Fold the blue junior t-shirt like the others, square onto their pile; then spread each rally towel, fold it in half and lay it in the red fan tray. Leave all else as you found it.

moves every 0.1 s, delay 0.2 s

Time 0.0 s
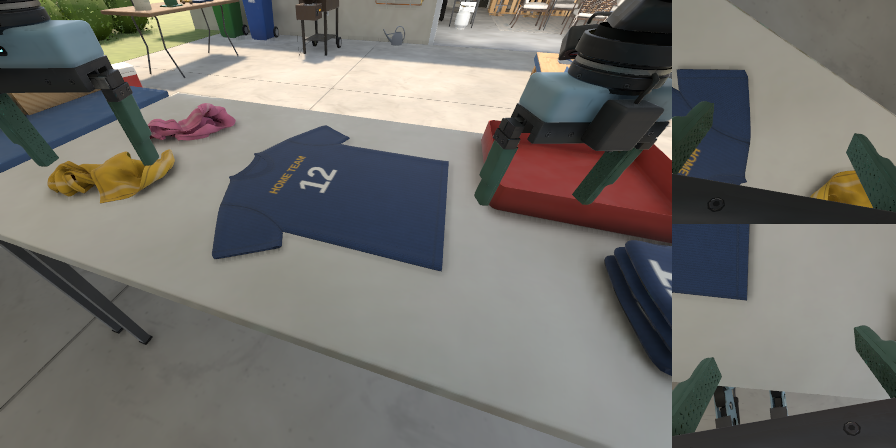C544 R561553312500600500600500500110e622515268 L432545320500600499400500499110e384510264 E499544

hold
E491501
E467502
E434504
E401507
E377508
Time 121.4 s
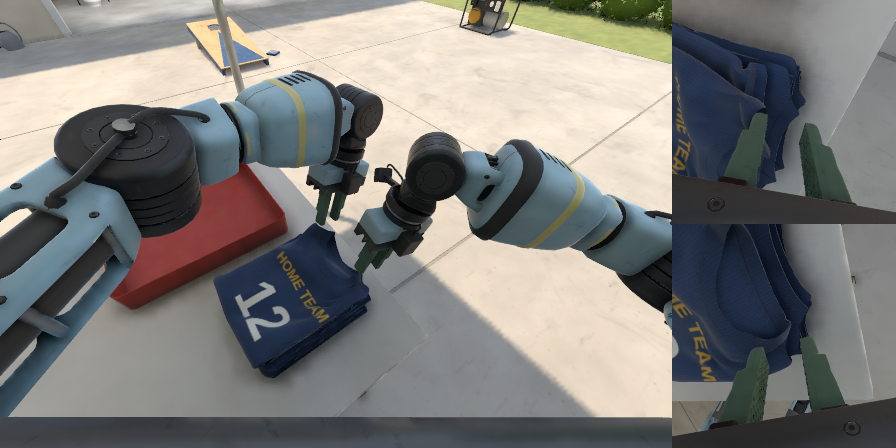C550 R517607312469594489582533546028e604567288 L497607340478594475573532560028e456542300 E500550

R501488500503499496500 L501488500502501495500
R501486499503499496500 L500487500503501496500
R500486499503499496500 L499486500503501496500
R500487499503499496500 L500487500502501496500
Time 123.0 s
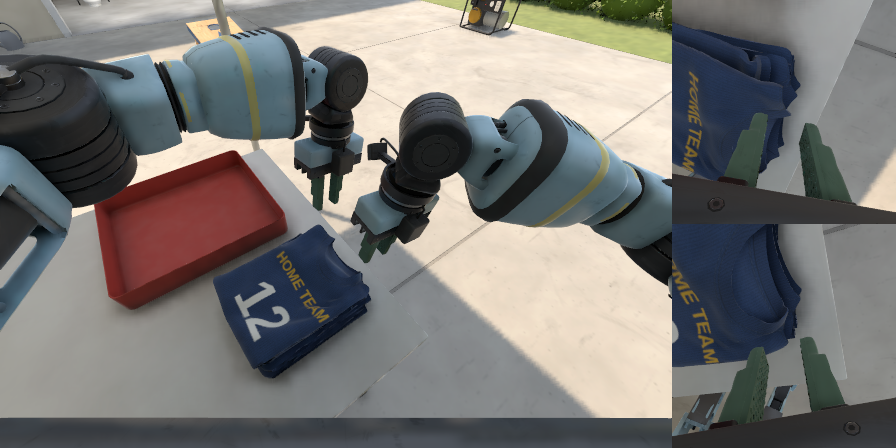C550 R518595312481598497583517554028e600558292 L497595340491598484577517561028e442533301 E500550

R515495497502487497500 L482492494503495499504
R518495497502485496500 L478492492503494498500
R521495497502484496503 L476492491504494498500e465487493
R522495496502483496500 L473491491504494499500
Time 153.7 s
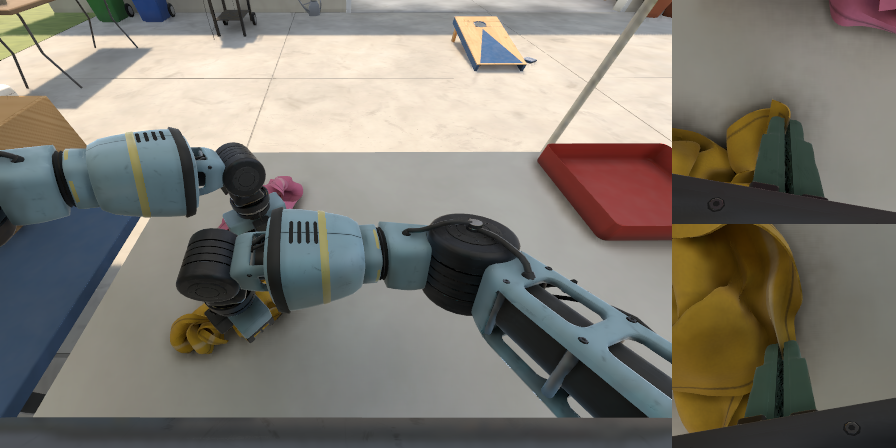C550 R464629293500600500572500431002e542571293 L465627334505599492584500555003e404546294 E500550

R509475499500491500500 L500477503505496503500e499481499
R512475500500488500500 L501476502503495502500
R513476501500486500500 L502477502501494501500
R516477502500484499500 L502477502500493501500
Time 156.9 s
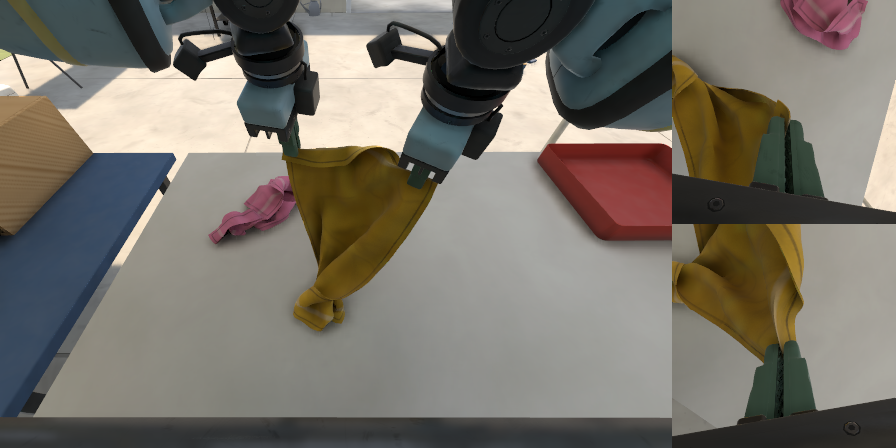C550 R531561320501596529547474584002e604524289 L486561336500596529520472594003e415508290 E500550

R519483522509487494500 L515482508509495497500e512490498
R517485522508488494500 L515484508508495497500e513491498
R516485521508489495500 L514485507508495498500
R514486519507491496500 L513487507507496498500
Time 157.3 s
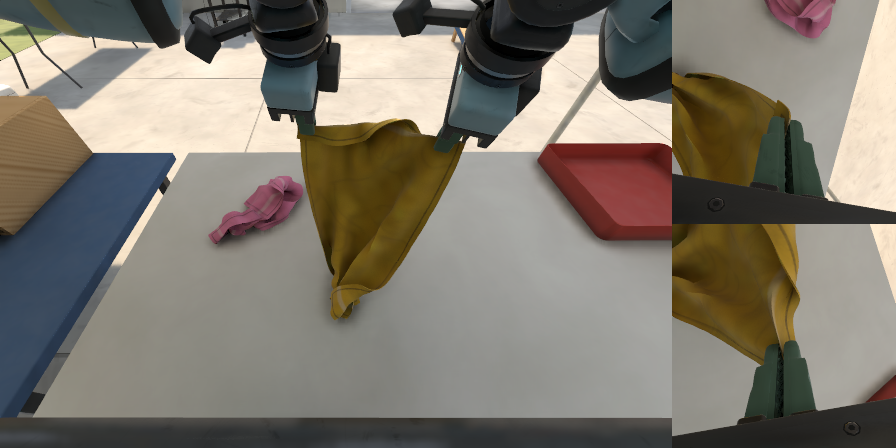C550 R539554329503592540529461587002e610522285 L492554339501592540512460591003e420502289 E500550

R512487517506492496500 L512488506506497498500
R510490515505493496500 L509490506505497499500
R508492512504494497500 L508492505504497499500
R506493510503495498500 L507494504503498499500
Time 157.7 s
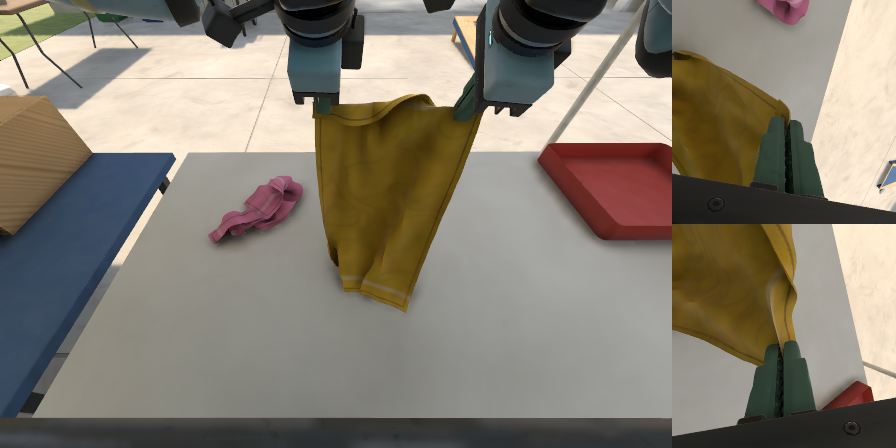C550 R546547338502586550511450586002e613522282 L499547342501586550504450586003e426499288 E500550

R505495508503496499500 L505495503503499499500
R504496506503497499500 L504496502503499500500
R503497504502498499500 L503497502502499500500
R502498502 L502498501
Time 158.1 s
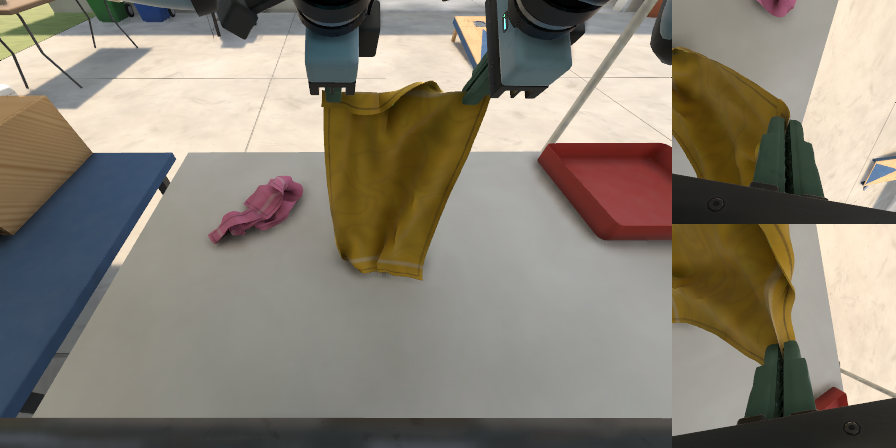C550 R549544343501584555503445584002e615522281 L501544344500584555501445584003e429498288 E500550

hold
hold
hold
R500500500500499500500
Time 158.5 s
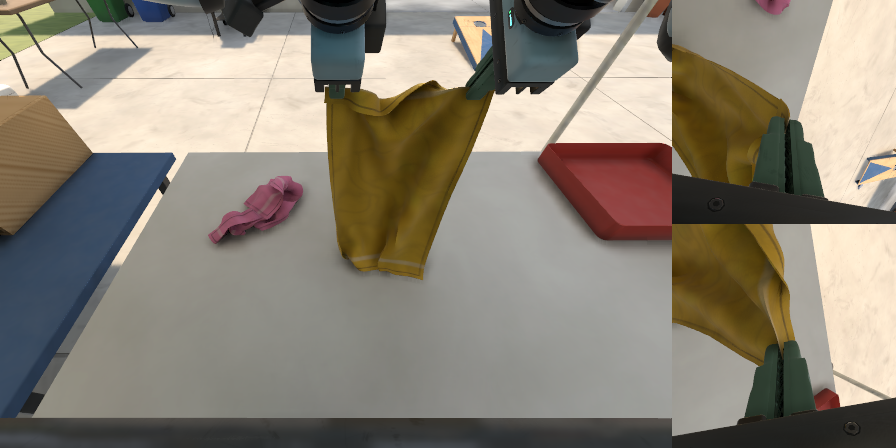C550 R550543344501583556501444583002e615522280 L502543344500583556500444583003e430498288 E500550

hold
hold
hold
R500499501 L500499501
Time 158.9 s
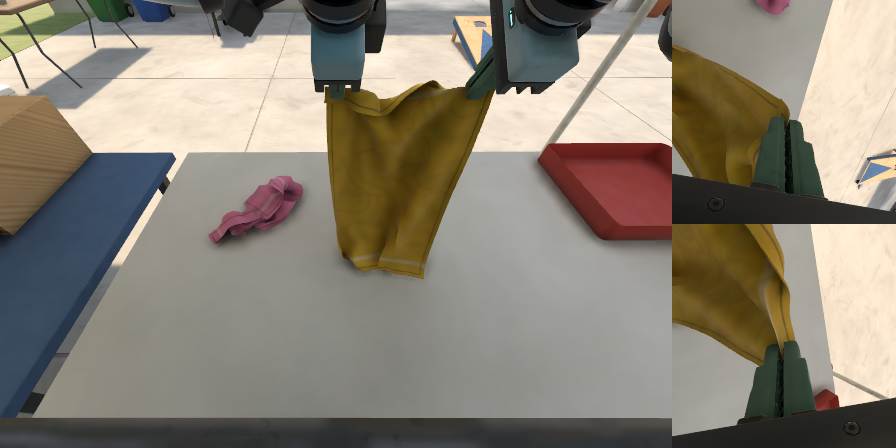C550 R550543344500583556500444583002e616522280 L502543344500583556500444583003e430498288 E500550

R500497504501500500500 L500497504501500500500
R501493508502500500500e498493499 L500493508502500500500
R502488514504500500500e497493500 L500488514504500500500
R503483520505500500500 L500482521505500500500
R503481526506500500500 L500481526506500500500
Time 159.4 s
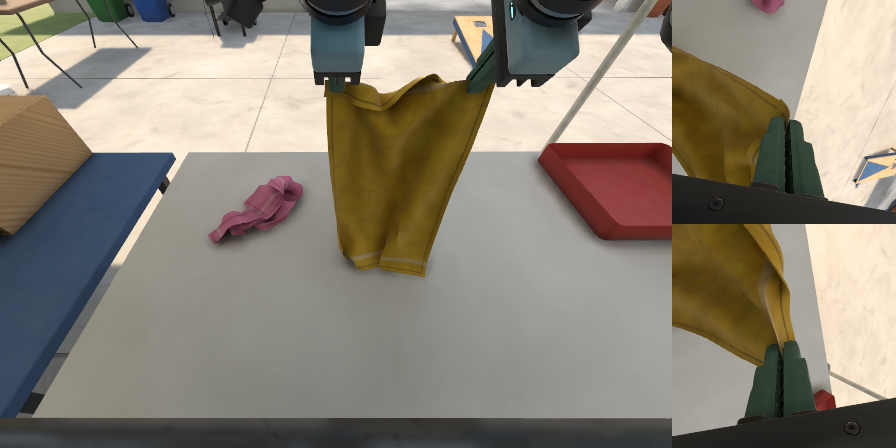C550 R550542345500582557500443582002e615521280 L502542346500582557500443582003e430498288 E500550

R503482529507500500500 L500483529507500499500
R503484530507500500500 L499484530508500499500e508499500
R503488530507500500500 L499487530507500500500
R503492531507500500500 L499491531507500500500
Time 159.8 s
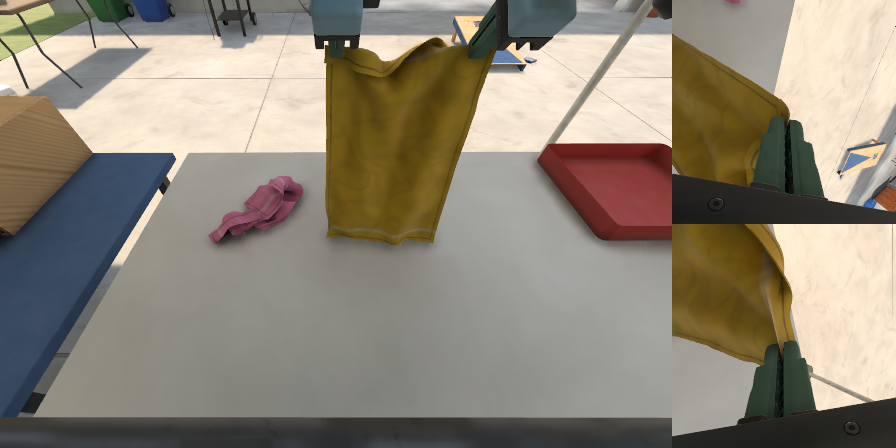C550 R552535356500577564500436577002e612520282 L502535357500577564500436577003e433498288 E500550

R502495532507500500500 L500495532507500500500
R502497533507500500500e491501506 L499497532508500500500
R502497532508500500500e490501507 L498497532508500500500
R502497530508500500500e492504506 L498497531507500500500
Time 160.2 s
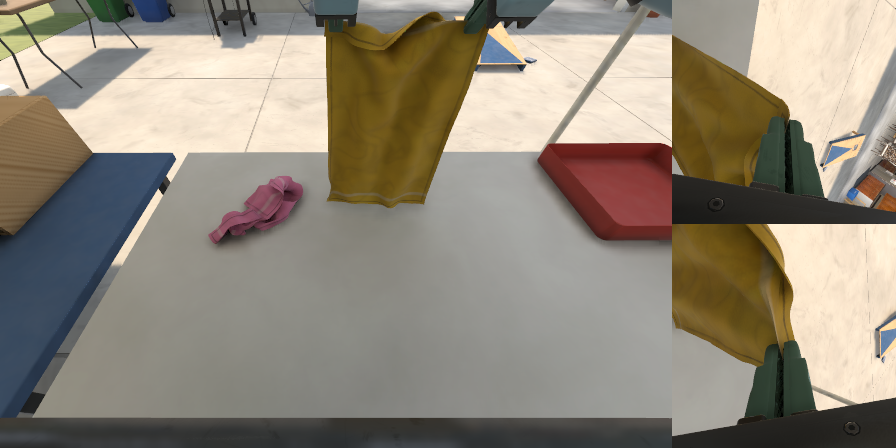C550 R553530371500570571500429570002e608520285 L502530372500570572500428570003e438500289 E500550

R501498528506500500500e490502506 L498498528506500500500
R501499522504500500500 L498499521505500500500
R500499513503500500500 L498500513503500500500
R500498505 L499498506
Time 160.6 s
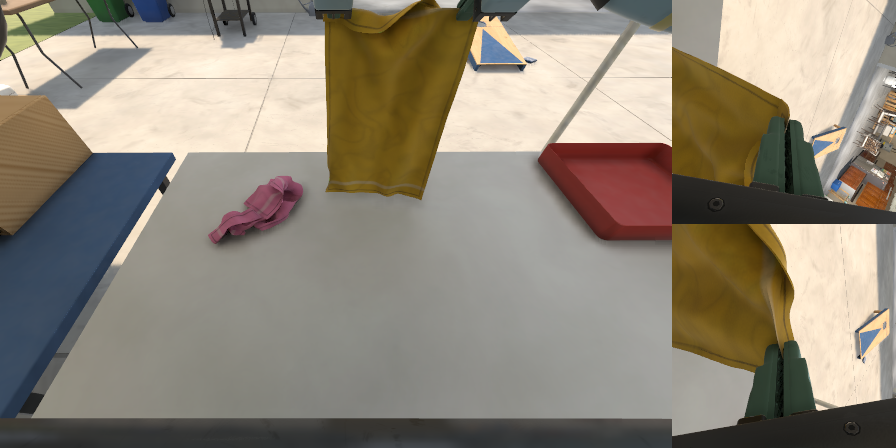C550 R554529384501563577500423563002e604520288 L501529384500563578500422563003e443503292 E500550

R500499501
hold
R500500500
hold
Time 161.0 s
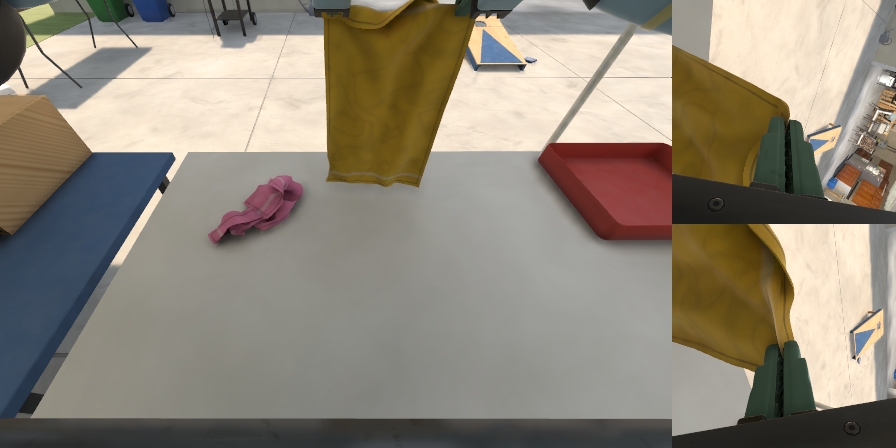C550 R554529386501562579500421562002e602520289 L501529386500562579500421562003e444505292 E500550

hold
hold
hold
hold
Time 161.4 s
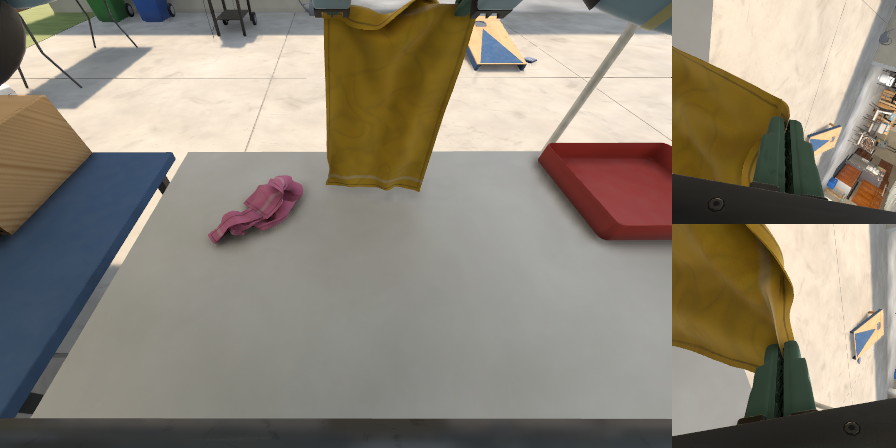C550 R554529386501562579500421562002e602520288 L501529386500562579500421562003e444505292 E500550

hold
hold
hold
hold
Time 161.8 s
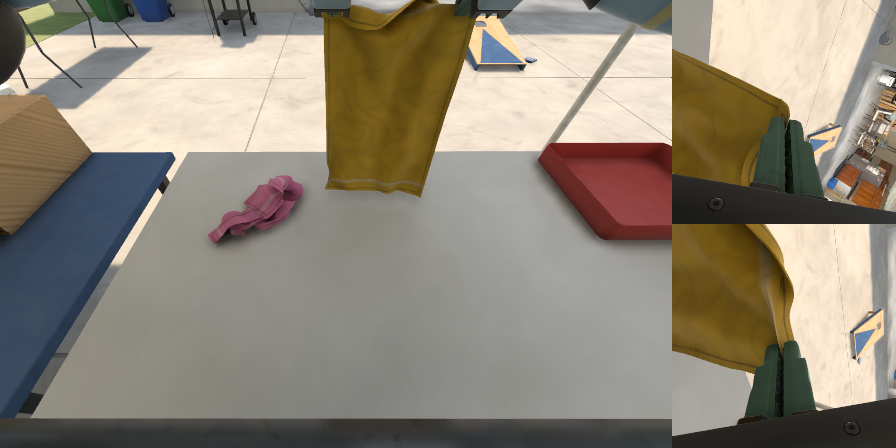C550 R554529386501562579500421562002e602520288 L501529386500562579500421562003e444505292 E500550

hold
hold
hold
hold
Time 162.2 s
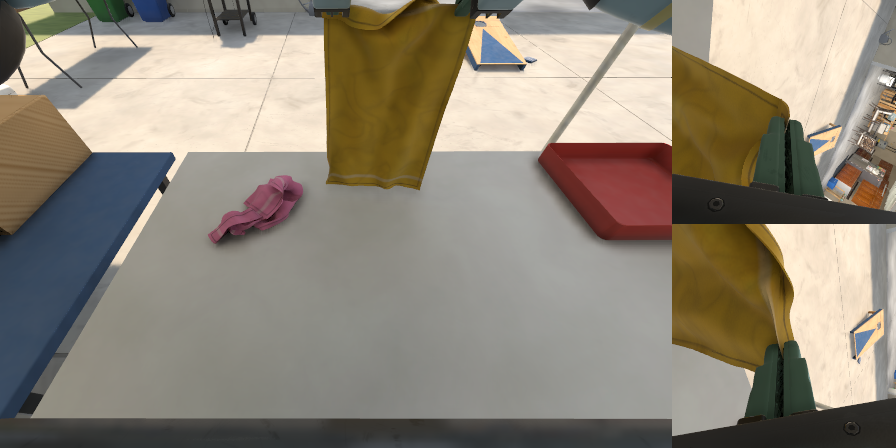C550 R554529386501562579500421562002e602520288 L501529386500562579500421562003e444505292 E500550

hold
hold
hold
hold
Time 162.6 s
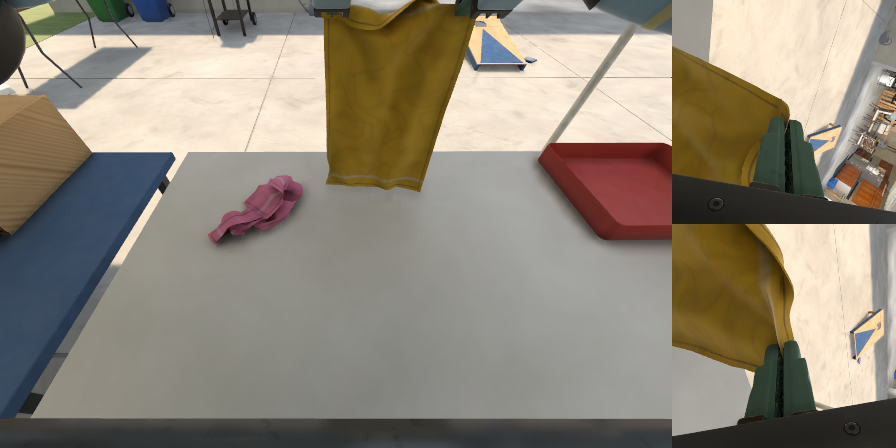C550 R554529386501562579500421562002e602520288 L501529386500562579500421562003e444505292 E500550

hold
hold
hold
hold
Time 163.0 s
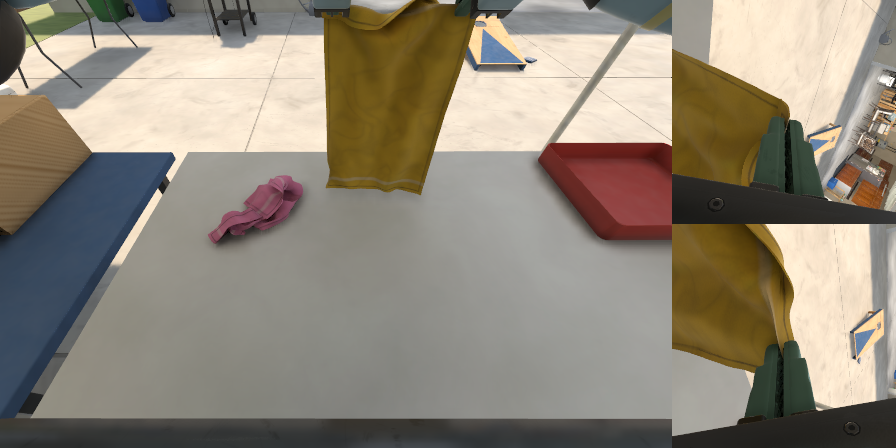C550 R554529386501562579500421562002e602520288 L501529386500562579500421562003e444505292 E500550

hold
hold
hold
hold
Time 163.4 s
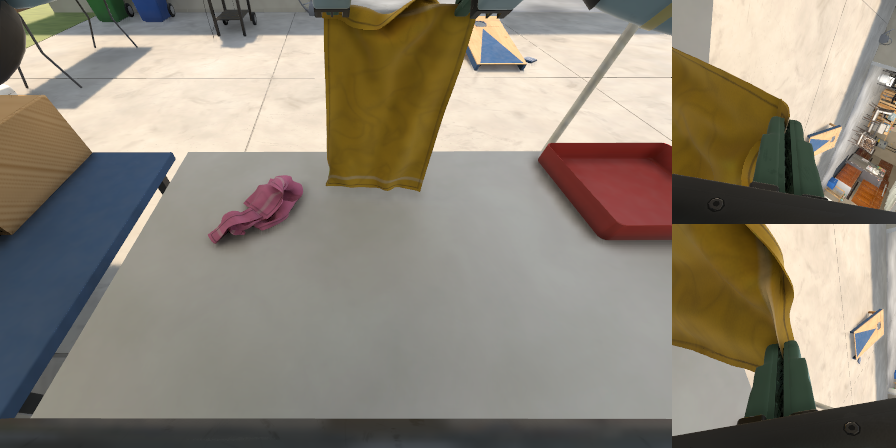C550 R554529386501562579500421562002e602520288 L501529386500562579500421562003e444505292 E500550

hold
hold
hold
hold
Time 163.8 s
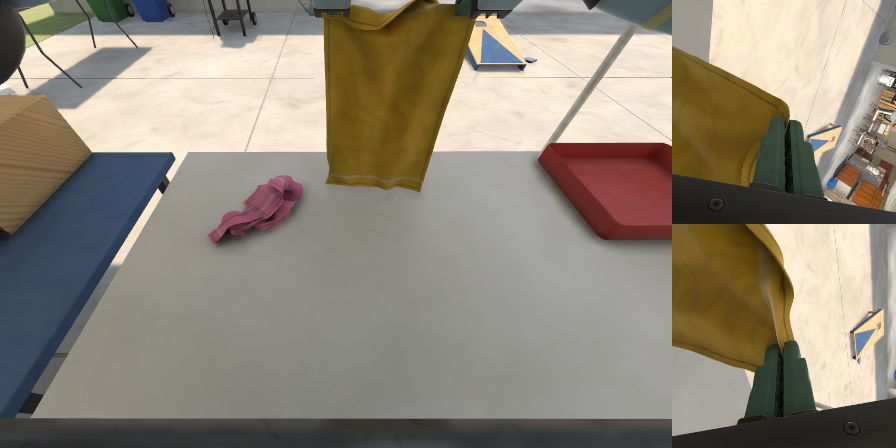C550 R554529386501562579500421562002e602520288 L501529386500562579500421562003e444505292 E500550

hold
hold
hold
hold
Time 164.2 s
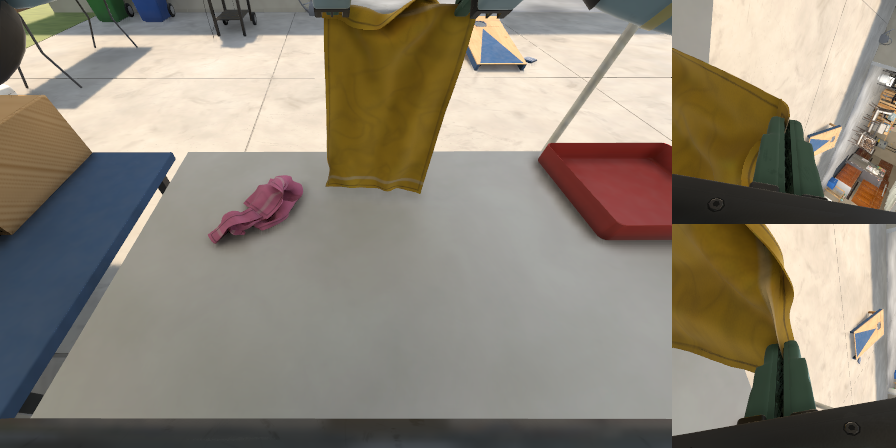C550 R554529386501562579500421562002e602520288 L501529386500562579500421562003e444505292 E500550

hold
hold
hold
hold
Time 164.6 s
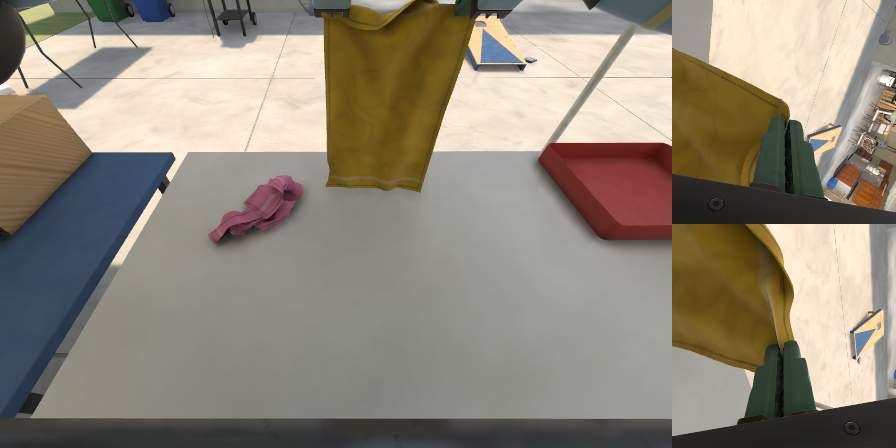C550 R554529386501562579500421562002e602520288 L501529386500562579500421562003e444505292 E500550

hold
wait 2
R500502499 L500502499
R500504497 L500504497
R501506495 L500506496
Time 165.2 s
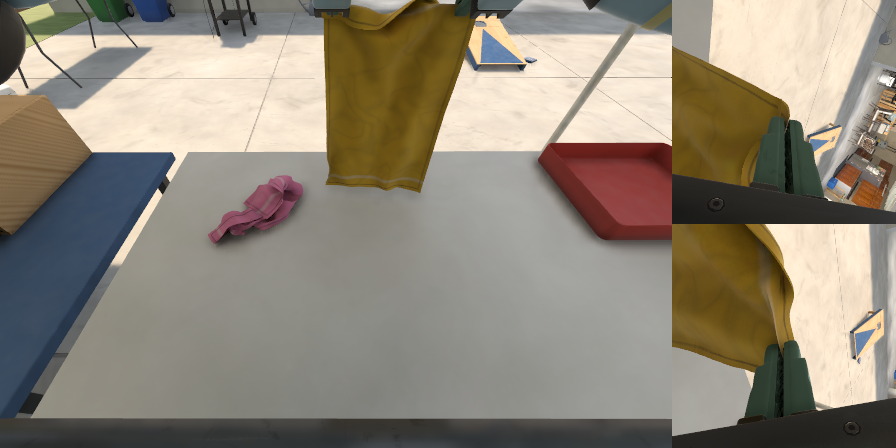C550 R554529386501562579500421562002e602520288 L501529386500562579500421562003e444505292 E500550

R501507494 L499507494499500500500
R501510493499500500500 L499510492498500500500e494496499
R501512491498500500500 L499512491
R501515488498500500500 L500515488498500500500
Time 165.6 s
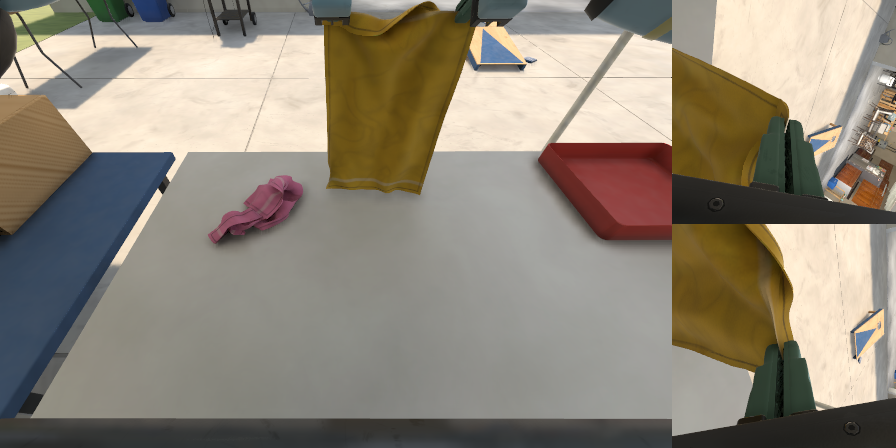C550 R554531384501562579500421562002e604522288 L501531385500562579500421562003e442505292 E500550

R501519485498500500500 L499519485
R501520483498500500500 L499520483497500500500
R500521481497500500500 L499521481497500500500
R500523479496500500500 L500524479496500500500
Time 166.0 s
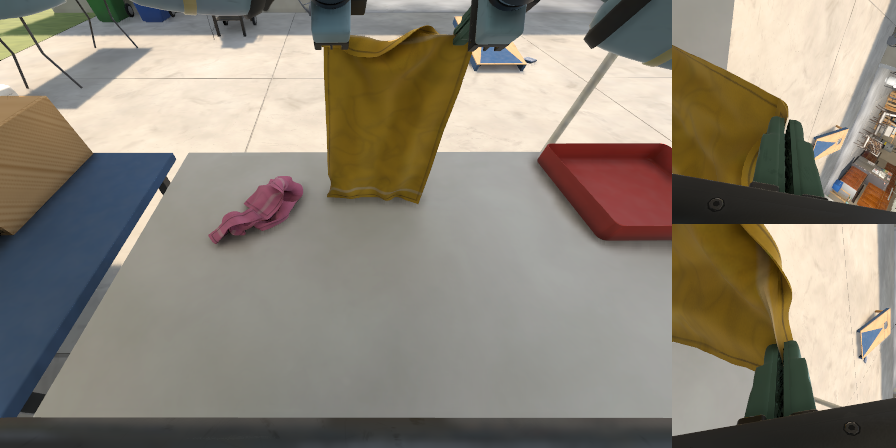C550 R555538379501564577500423564002e608525286 L500538380500564577500423564003e438505292 E500550

R500525478496500500500 L500525478496500500500
R501525477496500500500 L500525477496500500500e492500499
R501525476496500500500 L500525476496500500500e493499499
R500525476496500500500 L500525476496500500500
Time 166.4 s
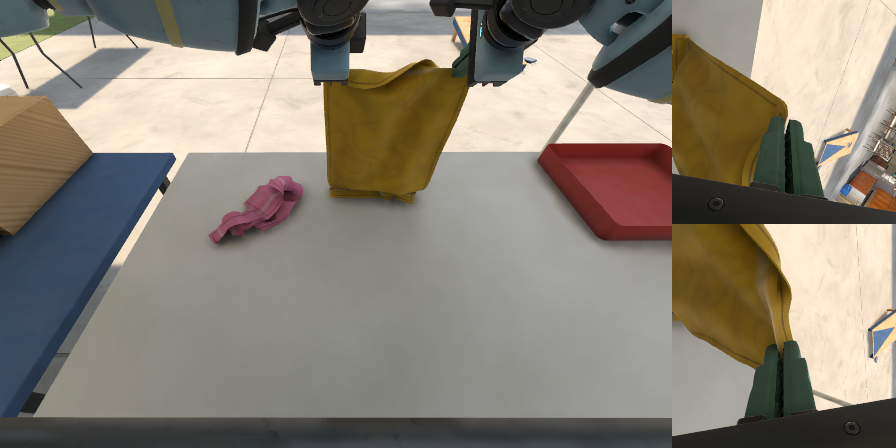C550 R555548370501567574500426567002e614529284 L500548371500568574500426568003e433506293 E500550

R500524476496500500500 L499525476496500500500
R500526476496500500500 L499526476496500500500
R501524476496500500500 L500525476496499500500
R501525475496500500500 L500525475496499500500
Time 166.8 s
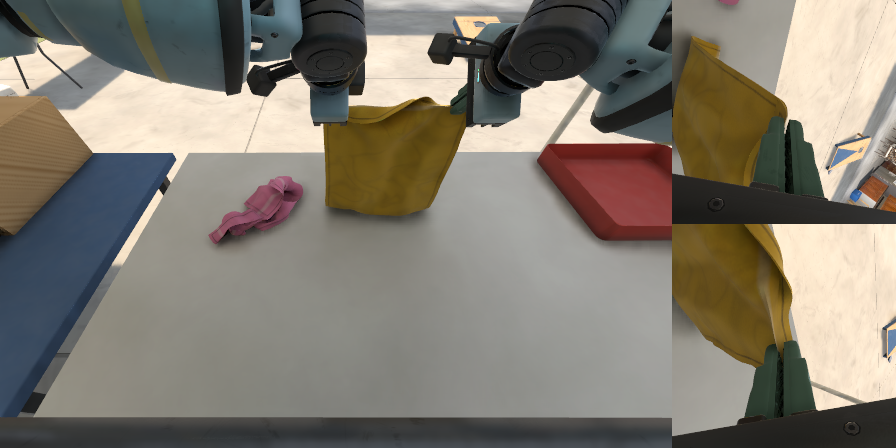C550 R555559360501571570500430571002e619533281 L500559360500571570500430571003e430507293 E500550

R501525475496500500500 L500524475496500500500e498503501
R500525476496500500500e508505493 L500524476496500500500e499503501
R500524476496500500500 L500525476496500500500e499505502
R500523476496500500500 L500525475495500501500e499507503
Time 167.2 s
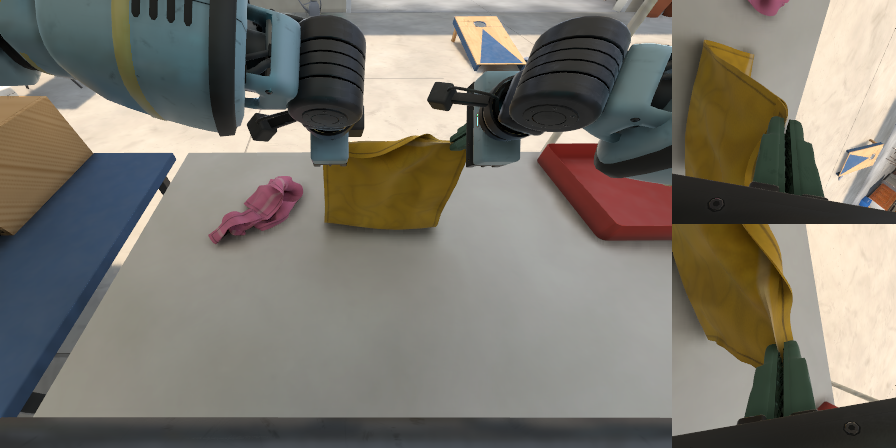C550 R555570349500575566500434575002e623537277 L500569350500575566500434575003e428509294 E500550

R500525475496500500500 L500525475495500501500e501506503
R500525475496500500500 L501525475496500500500
R501525476495500500500 L500524476496500500500
R500525476494500500500 L500525476494500500500
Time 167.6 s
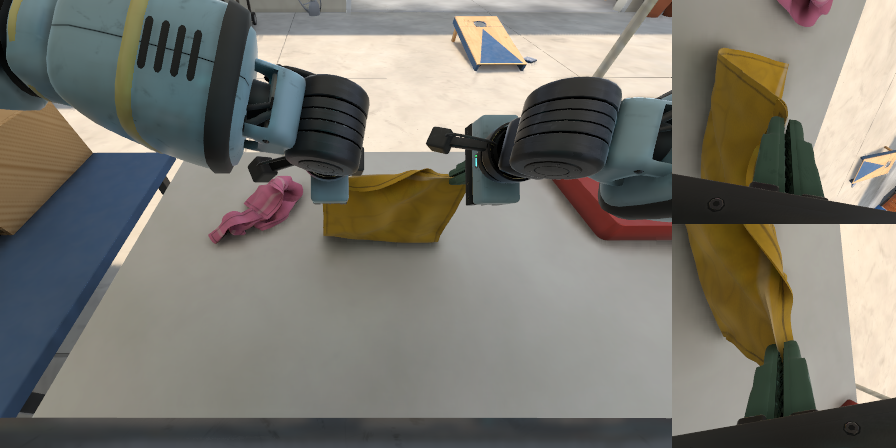C550 R555580338500579562500438579002e626540275 L500580339500579561500439579003e428511295 E500550

R500525475493500500500 L500526475493500500500
R500526475492500500500 L500526475492500500500
R500526476492500500500 L500525475492500500500e502511504
R500526475493500500500 L500525475493500500500e503511504
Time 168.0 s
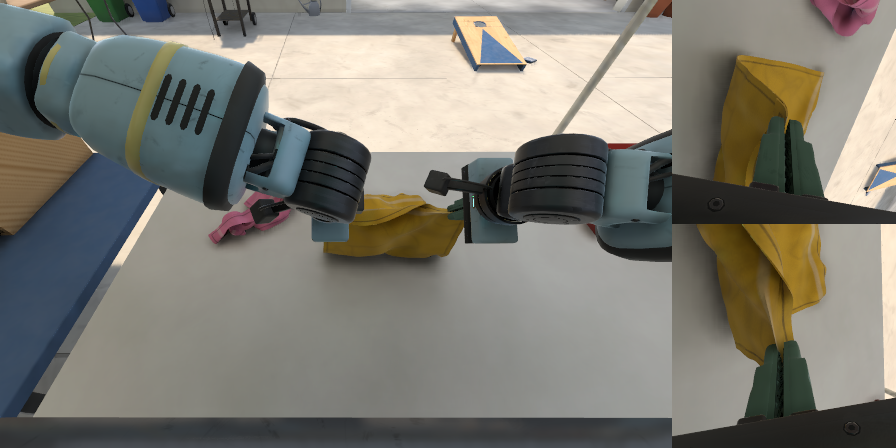C550 R555591328500583555501445583002e628544273 L500591328500584555500445584003e429515296 E500550

R500525475493500500500 L500526476493500500500e504511504
R500525475492500500500 L500525475492500500500
R500525475492500500500 L500525475492500500500
R501525475492500500500 L500525475493500500500
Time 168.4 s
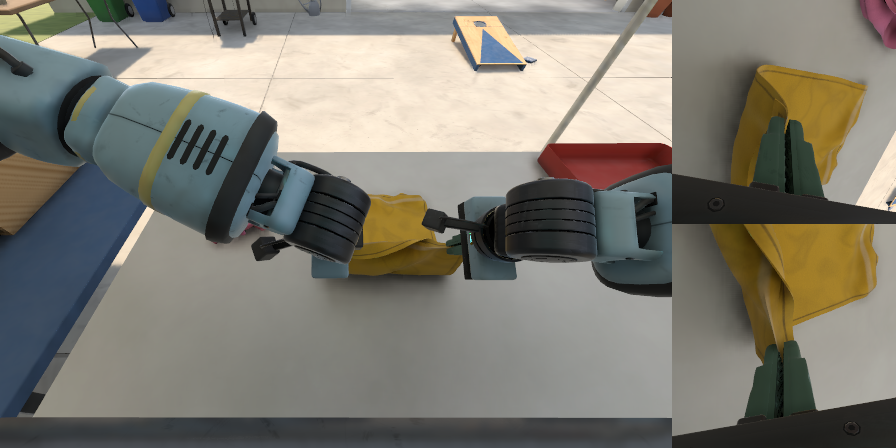C550 R555601318500588547501453588002e629548271 L500600319500588547500453588003e430520298 E500550

R501525475492500500500 L500525475493500500500
R500524475493499500500e501507498 L500524474492500500500
R500523475493500500500 L500523474492500500500
R500521475492500500500 L500522475492500500500e506514502
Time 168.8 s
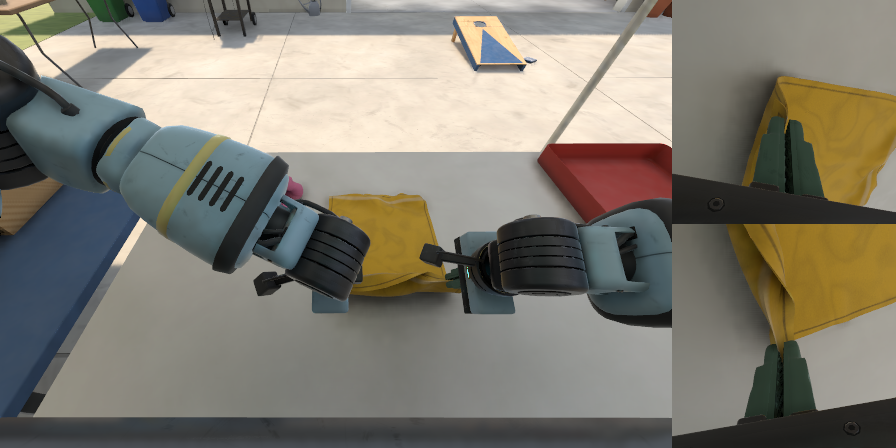C550 R555613306500594535501465594002e630553270 L500613306500593536500464593003e432527300 E500550

R500520476490500500500 L500521476491500500500e504513502
R500518478491500500500 L500519478491500500500e502514502
R500517479491500500500 L500517480491500500500
R500512483493500500500 L500512483493500500500
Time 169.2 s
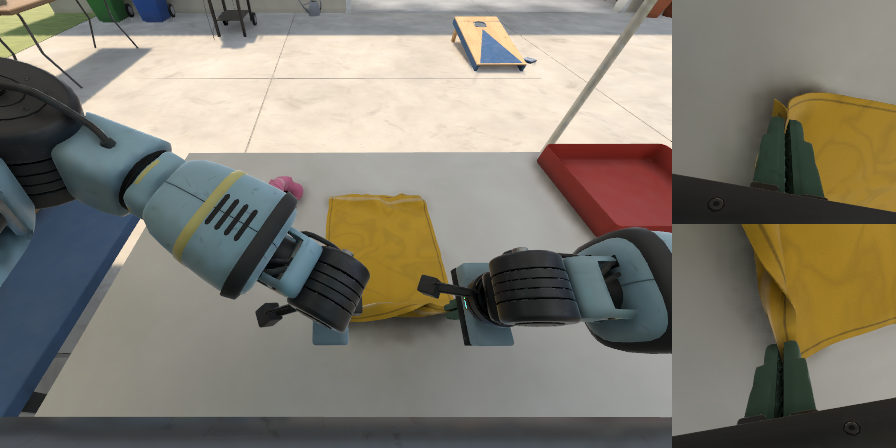C550 R555621297500596526500474596002e630556269 L500621297500597526500474597003e434534301 E500550

R500511486494500500500 L500510486494500500500
R500509489495500500500 L500508489495500499500
R500507491496500500500 L500507491496500499500
R500505493497500500500 L500506493497500500500
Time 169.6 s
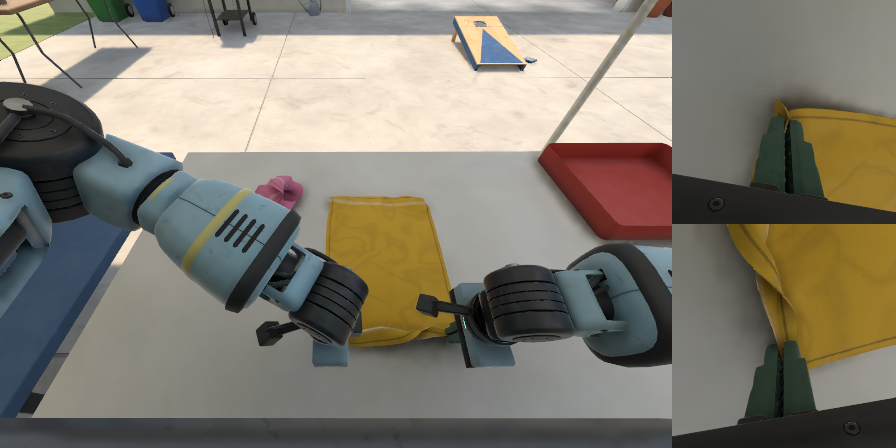C550 R555628287500599514501486599002e630559268 L500628288499599513500487599003e435539302 E500550

R500504495498500500500 L500504495
L500502497499500500500
R500501499
hold
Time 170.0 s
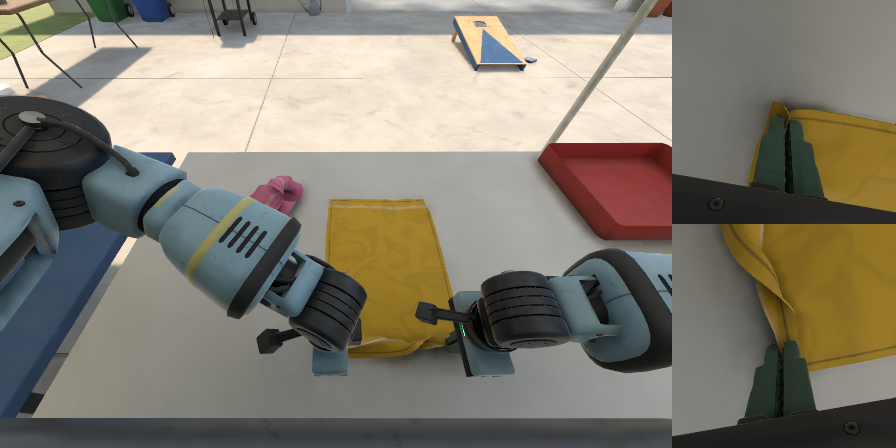C550 R555630284500600509501491600002e630560268 L500630285500600509500491600003e434541302 E500550

hold
R500500500499500500510 L500500500499500500510
R500500499498500500500 L500500499
R500501497497500500500 L500501497498500500500
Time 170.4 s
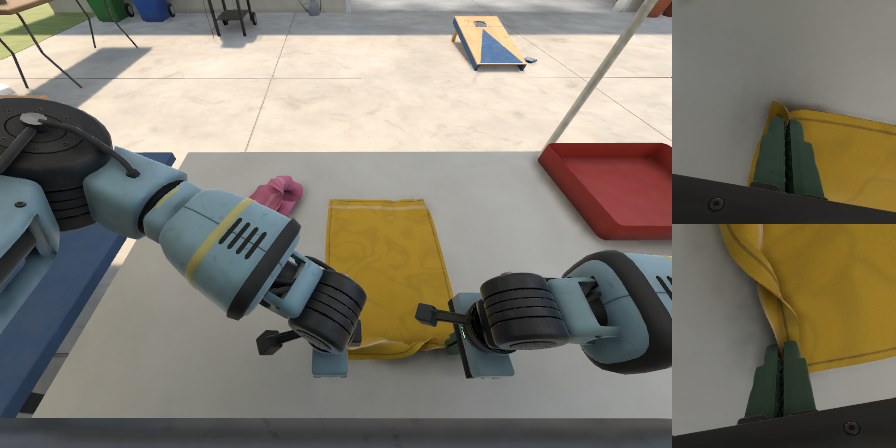C550 R555630284500600509501491600002e629560268 L500630284500600509500491600003e434542302 E500550

R500501496497500500514 L500501496496500500515
R500501494495500500500 L500501494494500500500
R500501492493500500506 L500501492494500500506
R500501489492500500500 L501501489493500500500
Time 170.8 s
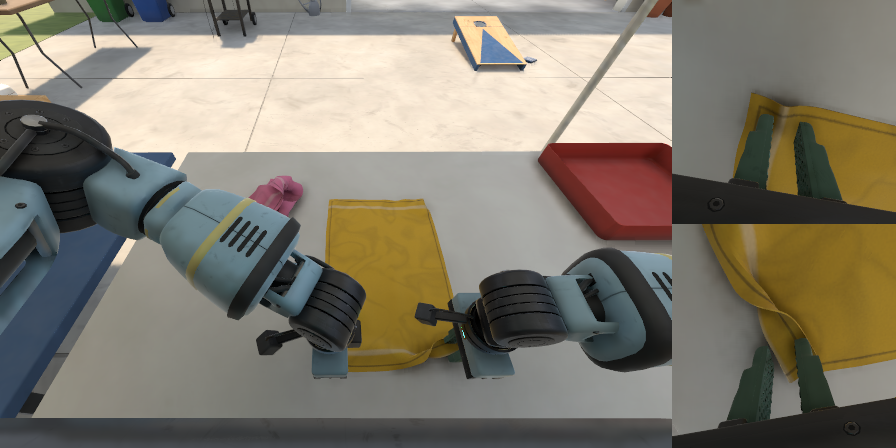C550 R555631283500600505501495600026e629560268 L500630283500600505500495600027e434542302 E500550

R500501485492500500500 L501501485491500500500
R500500483491500500500 L500500483490500500500e497503500
R500499483490500500506 L500499483490500500505
R500498487491500500500 L500498487492500500500
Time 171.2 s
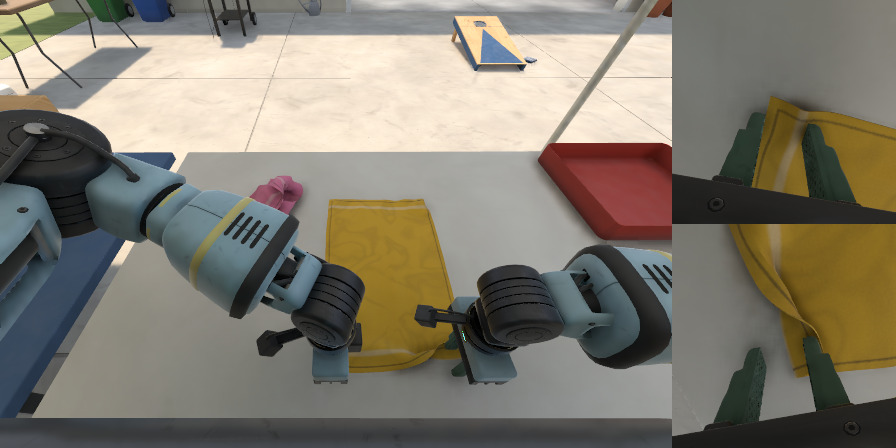C550 R555631278500600494501506600032e629560268 L500631278500600494500506600033e433545302 E500550

R500496492493500500503 L500496492493500500504
R501489498 L499489498
R503482502498499500504 L498482502498500500504
R503478503 L497478503
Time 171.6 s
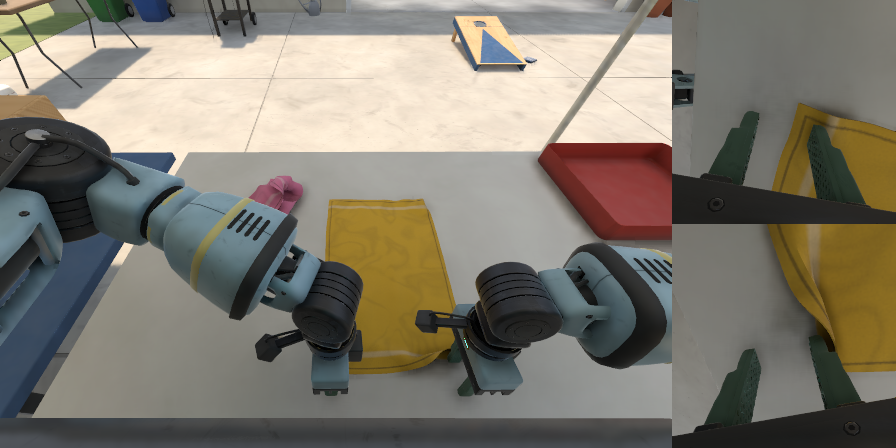C550 R555631273500598483501517598041e629560268 L500630273500599483500517599042e431546301 E500550

R503478504e501484501 L497478504
R504481506501500499500e502486500 L496481506
R504484507502500499500 L496484508502500500500
R504486509502500500500 L497486509503500500500
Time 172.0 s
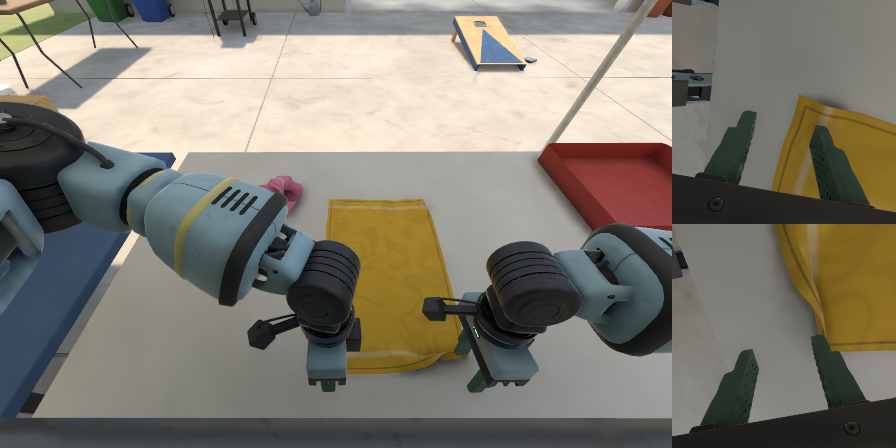C550 R556622274500598480500520598045e630555268 L499621274500598480500520598046e428541301 E500550

R504486510503500500503 L497486510503500500500
R505487512503500500500 L496486511503500500500
R505487513503500500500 L496487513503500500503
R506488515503500500500 L495488514503500500500
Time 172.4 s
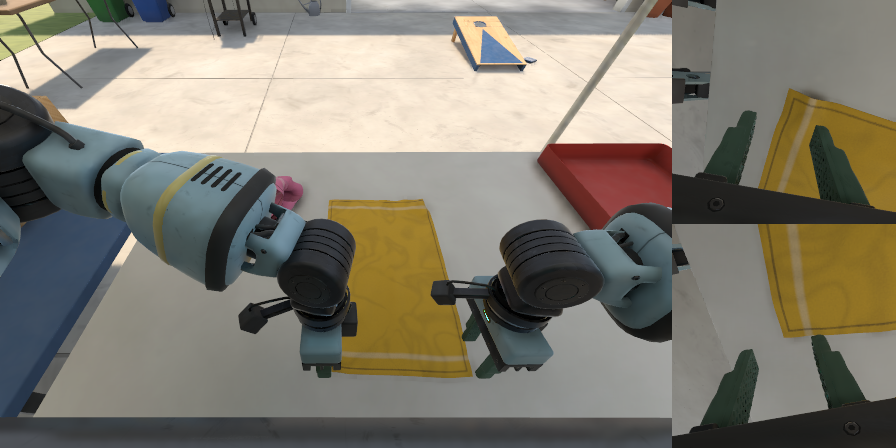C550 R558615278500599484500516599045e631552267 L497615278500599483500517599046e425537301 E500550

R507488516503500500500 L495488516503500500500e495487497
R507488517503500500500 L495488517502500500500e494489497
R506489518503500500500 L495489518502500500500
R507491519503500500500 L495491519503500500500
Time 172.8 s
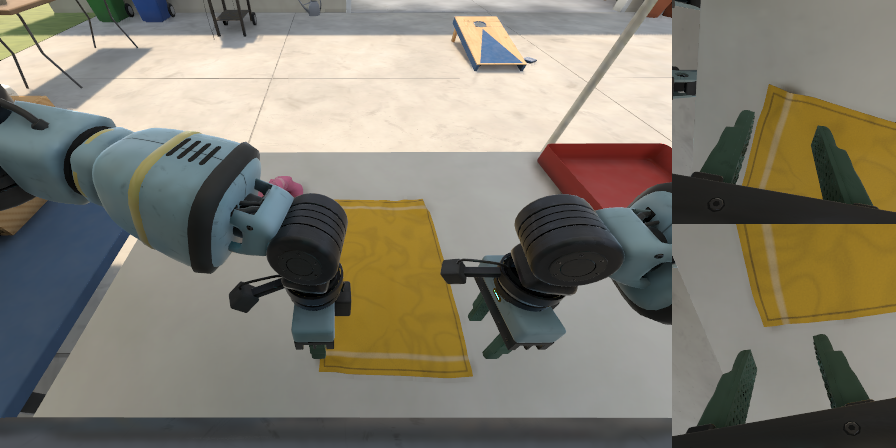C550 R560611283500599487500513599048e633549266 L496610283500599487500513599049e422532299 E500550

R507492519502500500500 L495492519503500500500
R507493518502500500500 L495493518503500501500
R506495516502500500500 L495494516
R505496513502500500500 L497496513502500500500
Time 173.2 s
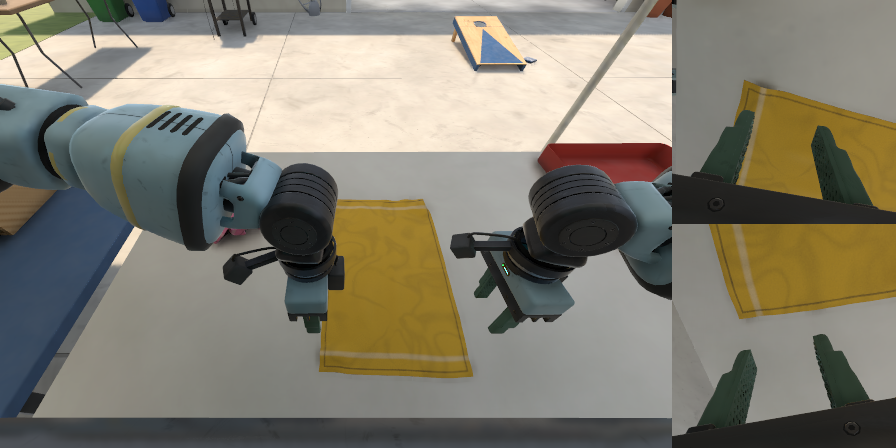C550 R563605292500600492500508600048e634547265 L493605292500600492500508600049e419529298 E500550

R504497510 L497498510
R503498507501500500500 L498498507501500500500
R502499505 L499499505
L500499503
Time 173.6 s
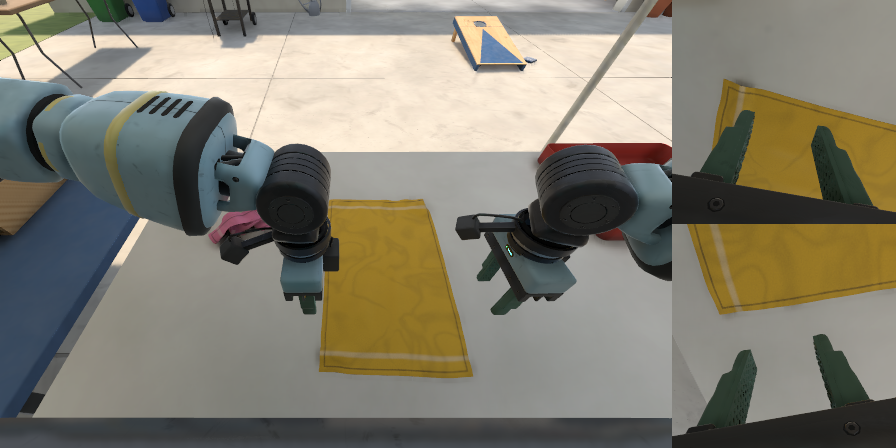C550 R565604297500600494500506600048e634546265 L492604297500600494500506600049e418528298 E500550

R500500501
hold
hold
R498501506501501500500e497496504 L501502506501500500500
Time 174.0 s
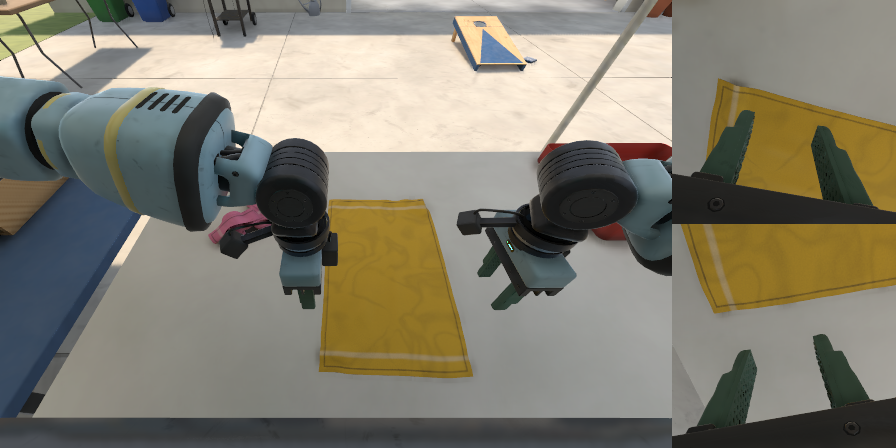C550 R566603299500600495500505600048e634546265 L491603299500600495500505600049e417528298 E500550

R497503513 L504503513
R495506522501500500500 L507507521501500500500e509503503
R493510529502500500500 L510510528502501500500e514504504
R493514532 L510514532502501500500
